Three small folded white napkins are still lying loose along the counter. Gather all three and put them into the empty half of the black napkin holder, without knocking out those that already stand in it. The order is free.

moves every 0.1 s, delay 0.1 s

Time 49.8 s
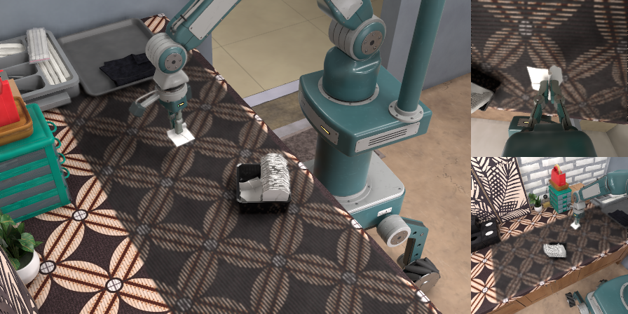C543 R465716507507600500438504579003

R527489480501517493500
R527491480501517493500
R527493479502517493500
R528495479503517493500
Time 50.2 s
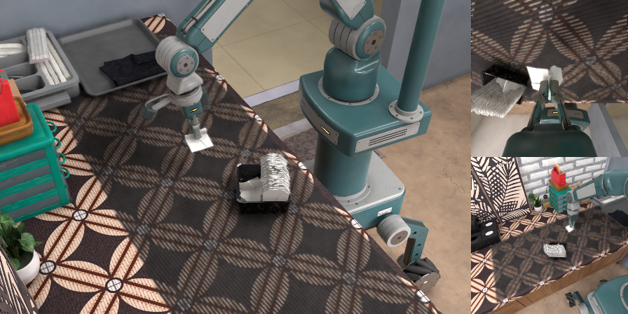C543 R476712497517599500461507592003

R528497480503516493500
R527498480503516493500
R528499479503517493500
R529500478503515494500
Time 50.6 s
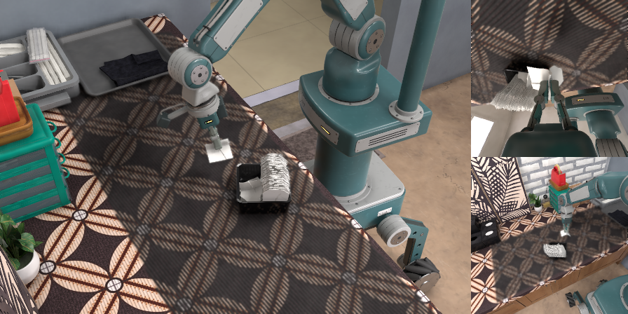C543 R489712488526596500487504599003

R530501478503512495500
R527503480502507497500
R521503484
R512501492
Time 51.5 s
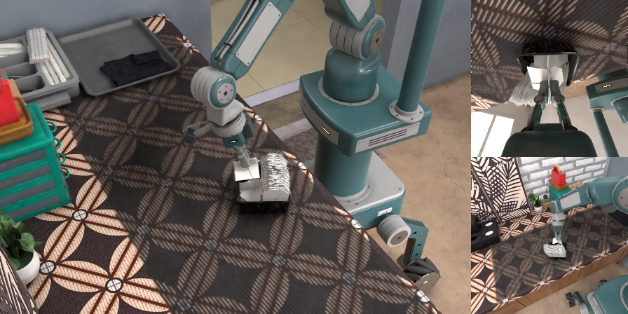C543 R501714478531595499498501600003

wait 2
R502510501
R505523500
R506530500
R505530501499501500500
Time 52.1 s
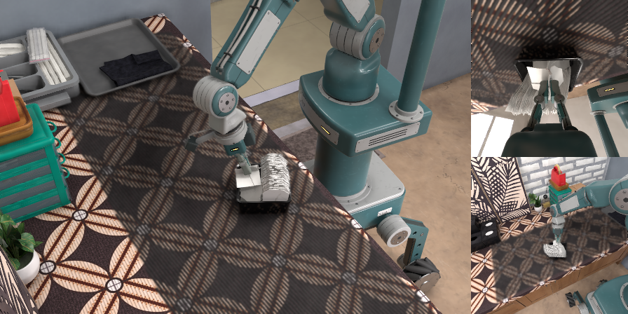C543 R502722478531595500498501600003

R503525501
R501518501
R501509501
hold
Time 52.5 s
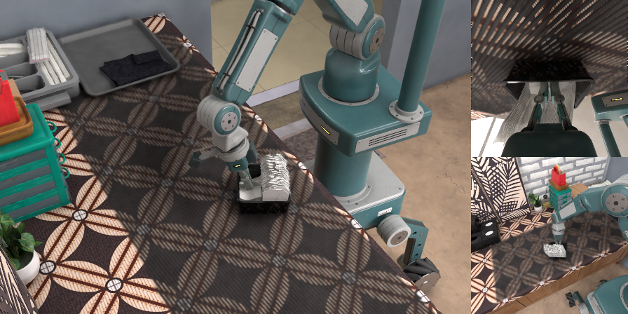C543 R503731478531595499499502600003

hold
hold
hold
hold
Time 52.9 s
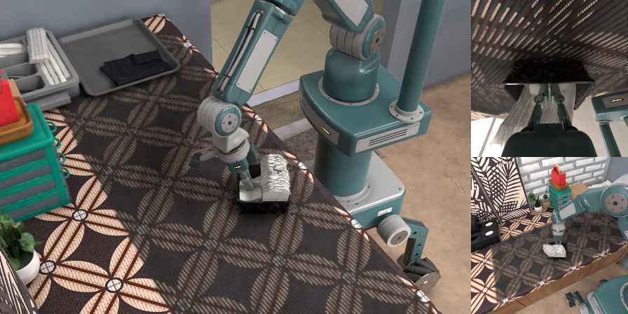C543 R503731478531595499499502600003

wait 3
R500498501500500500540
R500495501500500500540
R498485502500500500540
R495473502500500500531
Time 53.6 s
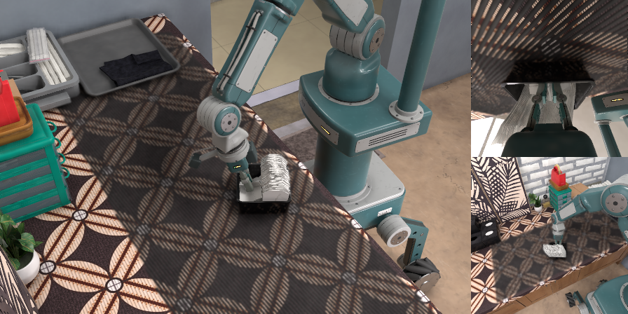C543 R503730478531595499499502600022

R492462502
R490454502
R488450503
R487450503
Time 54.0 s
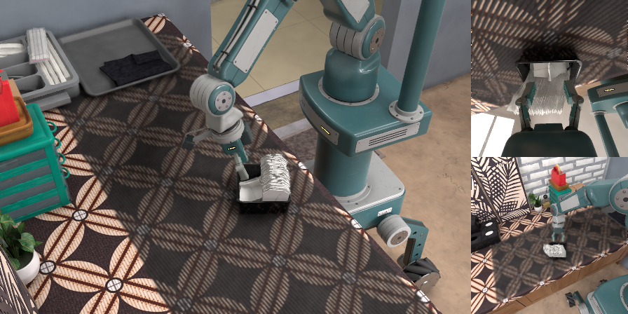C543 R499713478531595499499502600045

R487453502
R488457502
R490465502
R493476501
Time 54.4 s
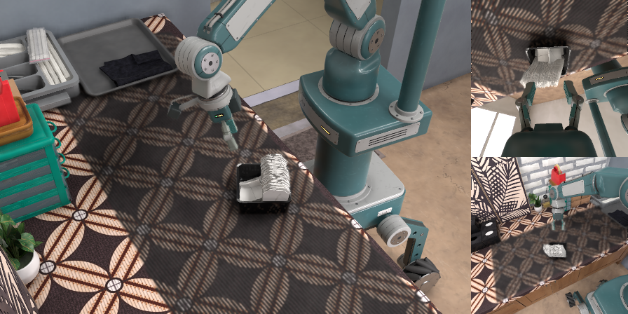C543 R493693479531595499499502600045

R497487501
hold
hold
hold
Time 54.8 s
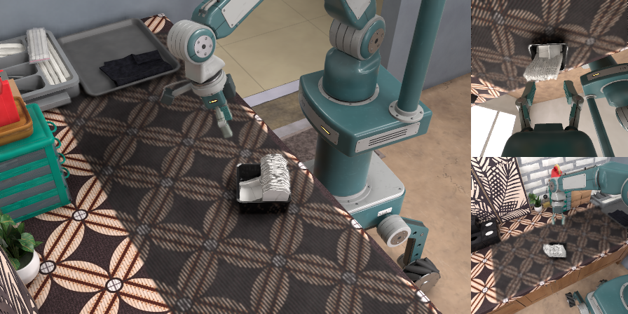C543 R492689479531595499499502600045

hold
hold
R501499501
hold
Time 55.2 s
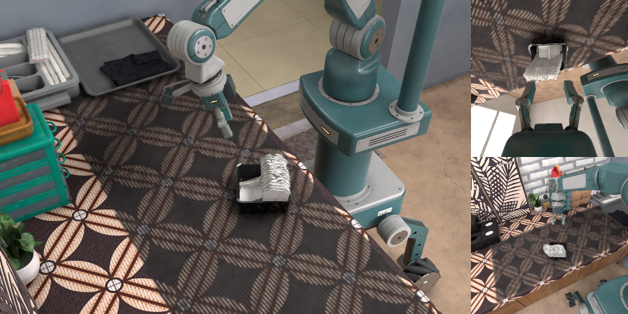C543 R492689479531595499499502600045

hold
hold
hold
hold
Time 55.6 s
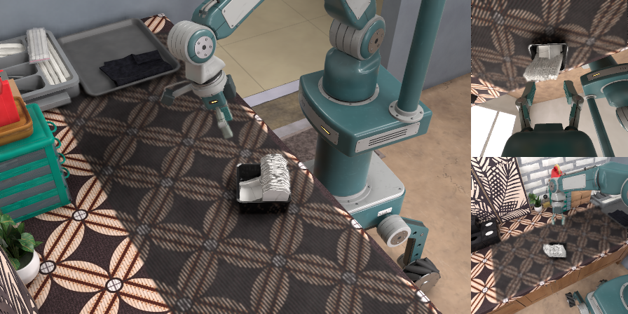C543 R492689478531595499499502600045

done
